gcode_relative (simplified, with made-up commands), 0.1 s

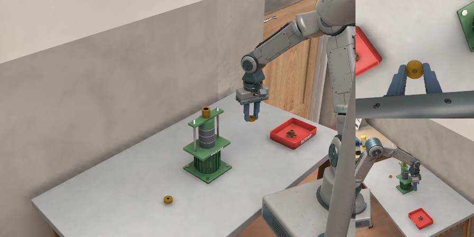R 515 69 927, 1 0 -100, 3 100 0, 27. Camera -646 733 1719, 82 -26 -51, -34 -94 -6

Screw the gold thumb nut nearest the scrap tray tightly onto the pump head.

G91 G1 X-2.0 Y11.6 Z20.1 A0.0 B-0.1 C0.2 S0.0
